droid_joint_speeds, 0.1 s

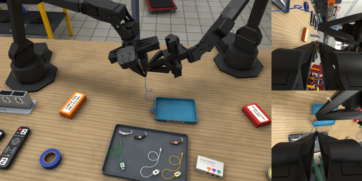R joints 61 19 73 4 66 66, 309 -3 188, 12 34 -93, 9 93 35, 4. L joints 56 4 126 136 34 120, 267 17 180, 17 -96 -24, -1 -24 97, 8. Camera 826 -71 633, -71 6 -71, 9 100 -1

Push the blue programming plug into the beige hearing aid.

[0.03, 0.00, 0.00, 0.06, 0.05, 0.04, 1.00, 0.00, 0.00, 0.00, -0.05, -0.01, 0.03, 0.95]
